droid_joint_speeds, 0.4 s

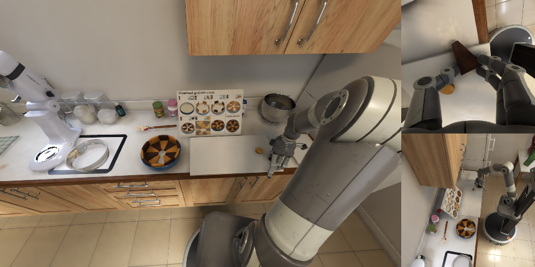R joints 18 19 -2 117 -13 52 150, 498 -157 37, 0 0 -100, -100 7 0, 37, tips 0 -31 176, 30 29 178, 0 29 178, -30 111 167. Torso joints 739. Base. Head 11 47. Camera 18 171 694, 67 13 -73, 18 -98 0

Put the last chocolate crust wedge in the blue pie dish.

[-0.08, 0.07, -0.11, -0.11, 0.02, 0.05, 0.66, 0.78, 0.000, 0.000, 0.000, 0.000, 0.000, 0.000, 0.000, 0.000, 0.000, 0.000, 0.000, 0.000, 0.000, 0.000, 0.000, 0.000, 0.00, 0.00]
